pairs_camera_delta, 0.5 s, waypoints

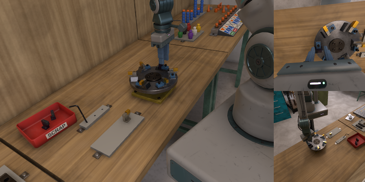R 113 -133 916, 10 84 54, -55 50 -67, 31. Base. Camera 525, -10 -83 -55

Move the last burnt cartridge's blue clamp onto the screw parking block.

position x=+8 y=+25 z=+16 | base forward=+0 left=+0 turn_left=+0.0
